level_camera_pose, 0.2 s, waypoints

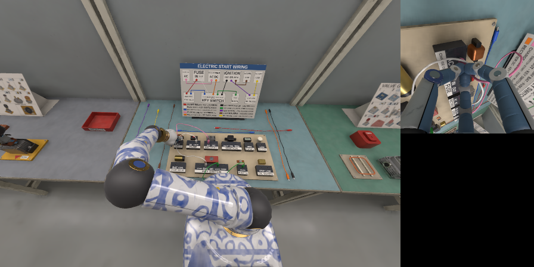R -140 693 444, 27 86 44, 46 -52 72, 2, tips 0 -12 148, 8 -2 143, -7 -1 143. Base. Head 0 55. Camera 771, 0 82 57, 100 0 0
R465673361527586544546448572002t500500500i500500500m500500500 B500500500 E500500

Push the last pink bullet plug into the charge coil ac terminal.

R465674361527586544546449572000t500513495i486496492m513495491
